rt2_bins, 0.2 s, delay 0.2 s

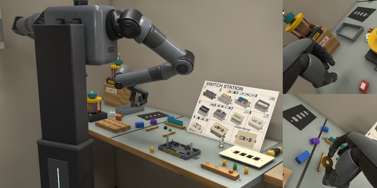R 379 -119 138, 0 0 -100, 85 -52 0, 11, tips 17 27 108, 26 64 109, 6 45 65, -13 42 57. L 578 404 218, 0 -1 -100, -74 67 -1, 17, tips 16 -30 123, 25 -64 125, 6 -63 124, -13 -40 66. Base. Camera -1151 -834 581, 89 41 -21, 42 -91 -1

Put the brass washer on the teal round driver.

0 140 165 135 128 127 147 255 128 128 128 128 128 128 128 128 128 128 128 128 128 128 128 128 128 128 210 128 128 128 128 128 128 128 128 128 128 128 128 128 128 128
